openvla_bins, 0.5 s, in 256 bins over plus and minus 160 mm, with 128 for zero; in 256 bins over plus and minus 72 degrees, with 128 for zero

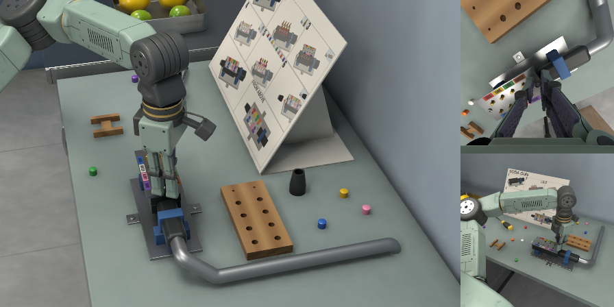R -107 50 1303, 0 80 60, -29 57 -77, 12. Camera 905, 0 -80 -60

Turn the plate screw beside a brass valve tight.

126 130 125 128 181 167 0
